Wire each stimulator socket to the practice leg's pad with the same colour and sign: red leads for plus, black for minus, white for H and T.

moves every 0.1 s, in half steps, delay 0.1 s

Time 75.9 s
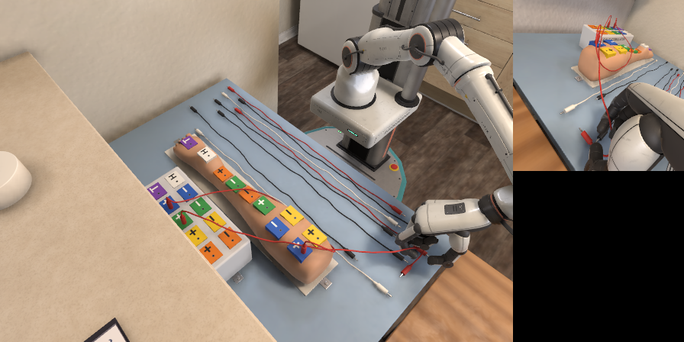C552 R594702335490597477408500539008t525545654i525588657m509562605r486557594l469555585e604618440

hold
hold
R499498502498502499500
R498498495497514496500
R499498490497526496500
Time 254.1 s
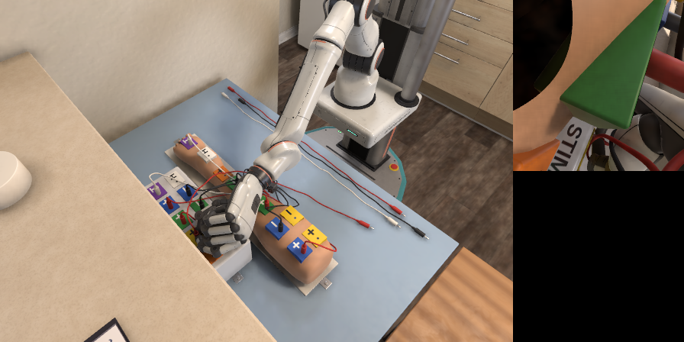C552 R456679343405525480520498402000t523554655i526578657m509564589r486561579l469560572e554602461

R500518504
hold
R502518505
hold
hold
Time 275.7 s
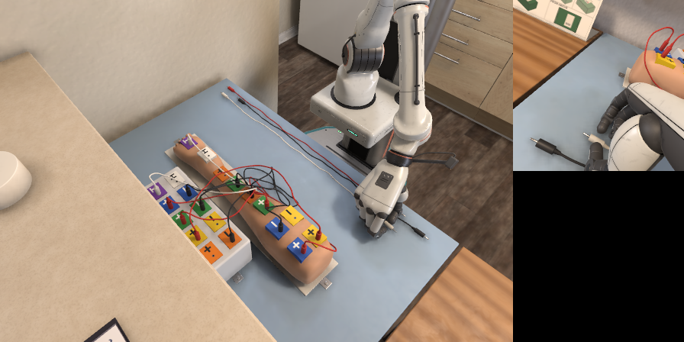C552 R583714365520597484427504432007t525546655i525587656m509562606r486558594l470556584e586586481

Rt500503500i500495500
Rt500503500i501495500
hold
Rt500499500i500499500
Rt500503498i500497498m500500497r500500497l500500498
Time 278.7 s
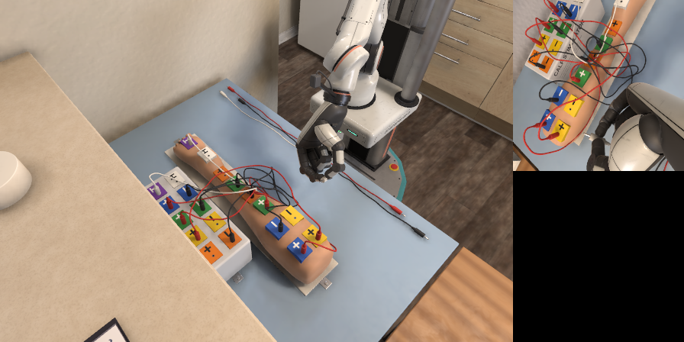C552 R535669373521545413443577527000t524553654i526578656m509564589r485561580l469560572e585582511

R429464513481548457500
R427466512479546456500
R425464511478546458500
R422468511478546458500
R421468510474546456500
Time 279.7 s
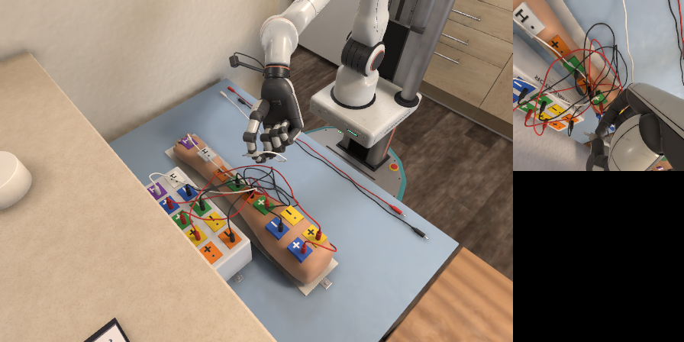C552 R490650378459513409540592495000t525553654i526578656m509564589r485561580l469560572e579582504

R411486512468538455500
R411490512466536454500
R409492511466534455500
R408498512464534454500t502519490i503482489
R411506512464532454500
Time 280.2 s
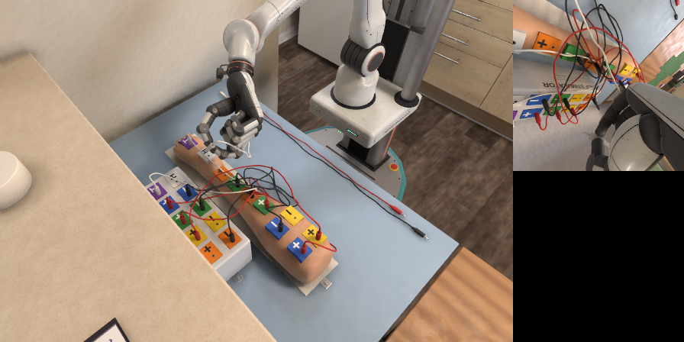C552 R464646381434513426566558452000t525553654i526578656m509564589r485561580l469560572e567584498

R411518512462532453500
R416528510466530455500
R434544511469524462500
R457552508476518470500
R481536505488510484500
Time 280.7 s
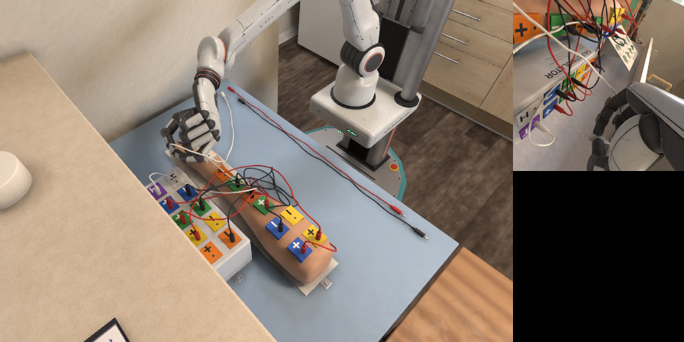C552 R440654385423524440563509423000t523553654i530578657m509564589r485561580l469560572e551590492

R497512501
hold
Rt503516493i499485492r500501499
Rt502511495i498489495m500500499r500501498l500500499
Rt502509496i497491496
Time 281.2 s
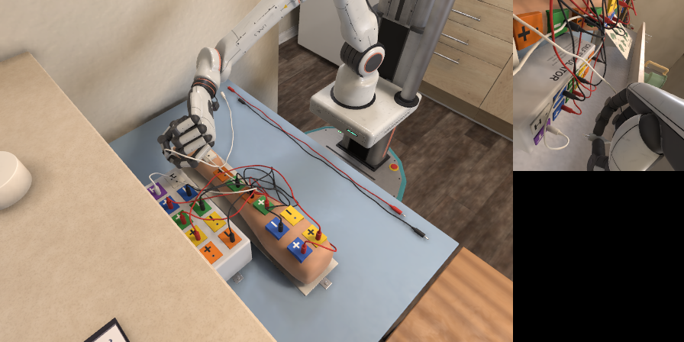C552 R437658386422526443559500420000t523553655i531578657m509564589r485561579l469560572e548591491

R503498499t502510495i498491495r500500499
R505498498l501500501
hold
hold
hold
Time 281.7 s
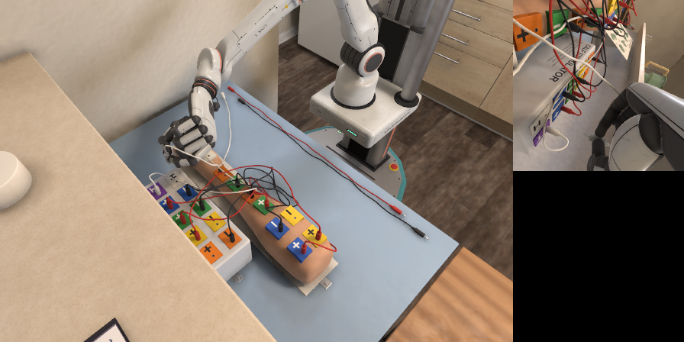C552 R437658385422526443559500420000t523553655i526578658m509564588r486561578l468560572e549591491

hold
hold
hold
hold
hold
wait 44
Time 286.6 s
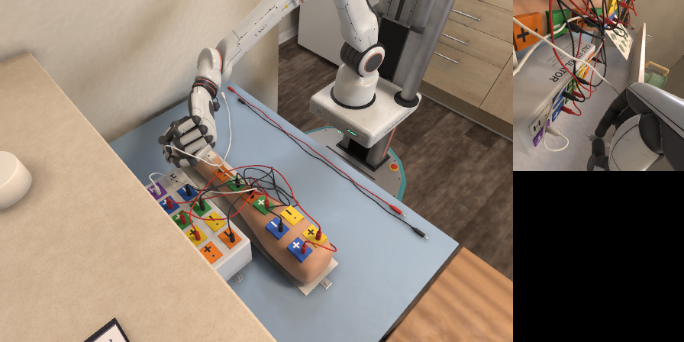C552 R437659385422526443560500420000t523553655i526578657m509564588r486561578l468560572e549591491

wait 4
R499522497497500498500
R497546494493500496500
R495560493491500495500t502511495i502489494m500500501r500500501
R497554494491500495500t502510496i502490495
R499548497
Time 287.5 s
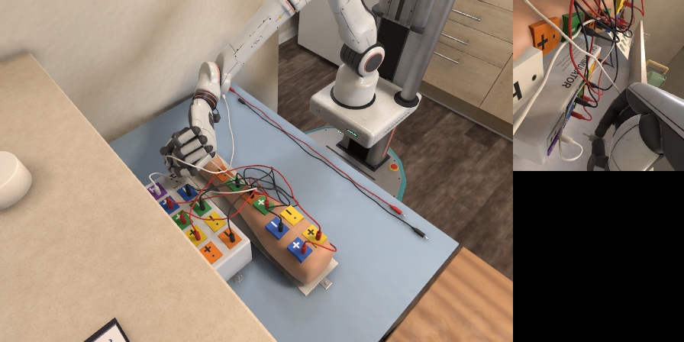C552 R436668383423526441559495420000t523553655i526578658m509564588r486561579l468560572e544594488

R502544501
R502530501
R503516504
R507506513
R512500523
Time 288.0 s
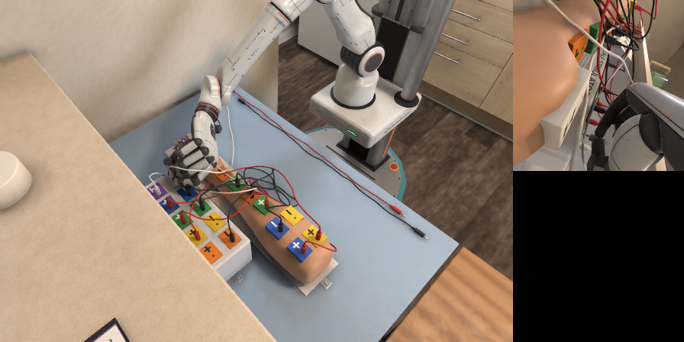C552 R437677384423526441559493420000t523553655i526578658m509564589r486561579l469560572e539598486

R514496528
R513498530
R511498529t502511495i502489494
R510498524t502510495i502490494
R503500504
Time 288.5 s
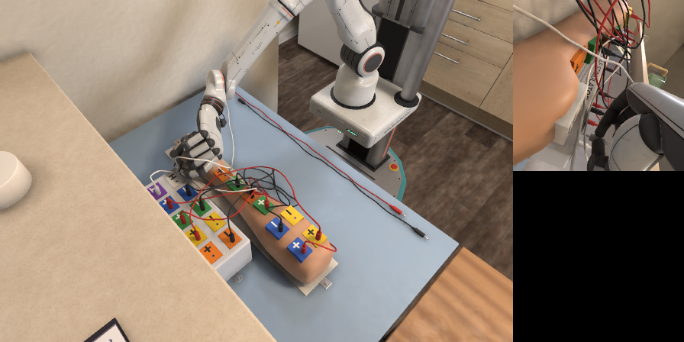C552 R440677391423525441559493420000t523553655i526578658m509564589r486561579l469560572e542595489

R492498482
R487498470
R488498473t502511495i502489494
R494498483t502513494i502487493
Rt503515493i503486492
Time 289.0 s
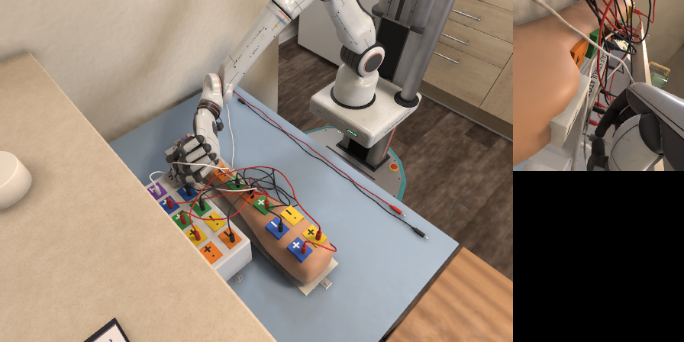C552 R437677386423526441560494420000t523553655i526578657m509564589r486561579l469560572e540597487

hold
Rt502510495i502490494m500500499r500500499
hold
hold
R501498503m500500501
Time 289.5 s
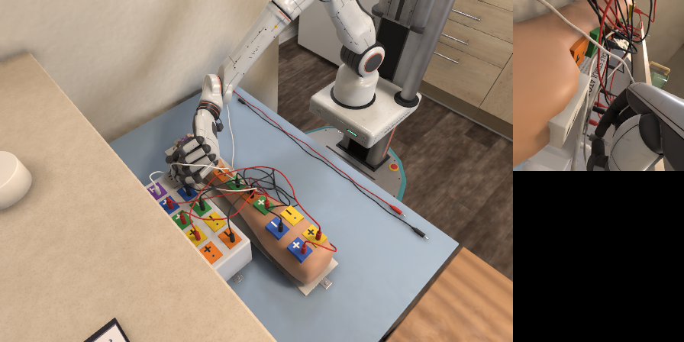C552 R437677385423526441559494420000t524553655i526578657m509564588r486561579l469560572e540597487

hold
hold
R499498502
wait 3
R503496502503500504500
R503498502504500505500
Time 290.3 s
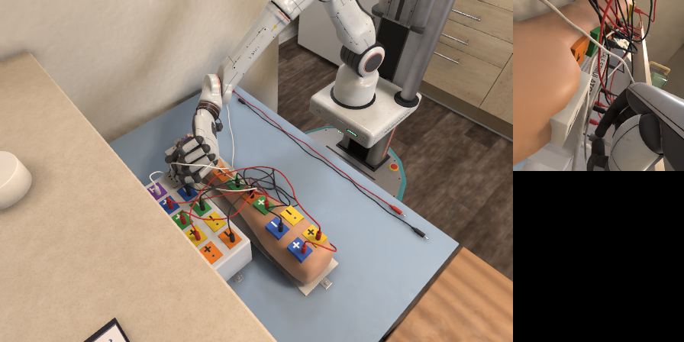C552 R437677386423526441559494420000t524553655i526578657m509564589r486561579l469560572e540597487

R502502501
R502506501502500501500
R502504501
Rt502512494i502488493
Rt503514493i503486492
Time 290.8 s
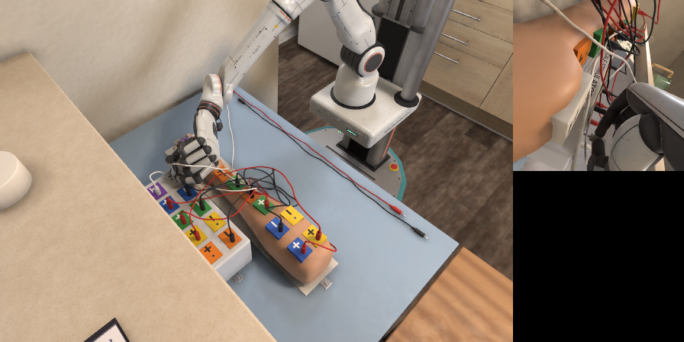C552 R437678386423525442560497420000t523553655i526578657m509564589r486561579l469560572e540597487

Rt503516492i503485491
Rt504518491i504483490
Rt504521489i504480488
R502496501
R502490501
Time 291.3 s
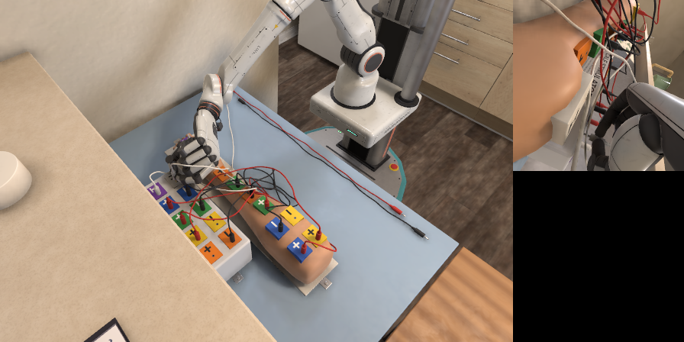C552 R437678386423525442560497420000t523553655i526578657m509564589r486561579l469560572e540597487

R502490501t503519490i503482489
R501492503t502514493i502486492m500500499l500500499
Rt502510495i501490494r499501499
Ri500490494
Rl501500500
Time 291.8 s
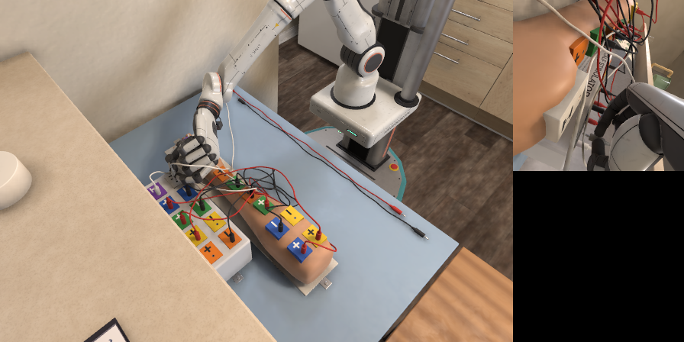C552 R437677386423525442560497420000t523554655i527578658m509564588r486561579l468560571e541596487

Rl501500501
hold
hold
Rm500500501r500499500
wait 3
R502500501488500505500
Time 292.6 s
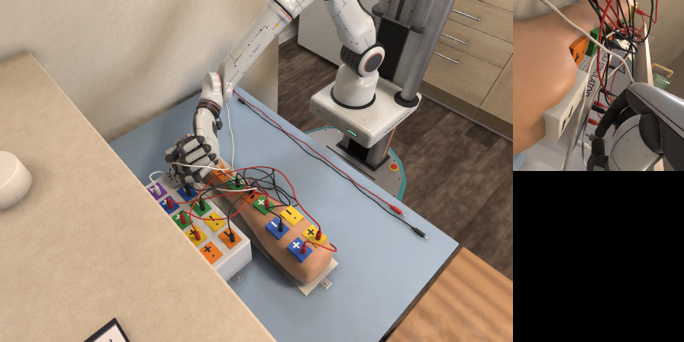C552 R437676386423525442560497420000t524553655i526578658m509564589r485561579l468560572e541596487

R502502501477500508500
R499506502483500506500t502511495i502489494
R499506502t502513494i502487493
R501506503t502515492i503485491
R501506503t502511495i502489494m500500499r500501500
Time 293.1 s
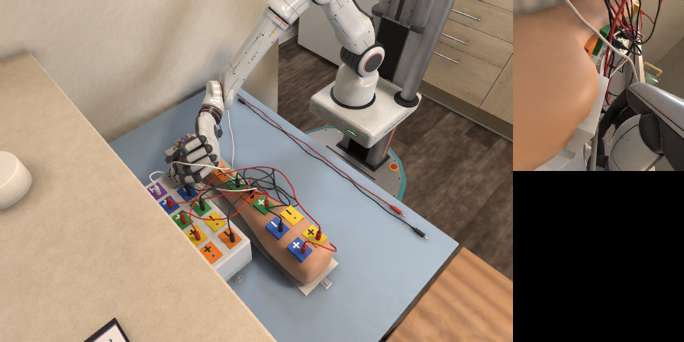C552 R437677385422516439560491421000t524553655i526578658m509564589r485561579l468560572e537599486

R502504501t502510495i502490494
Rt502511495i502489494
Rt503513494i503487493m500500501
Rt503515492i503485491
Rt503518491i503483490
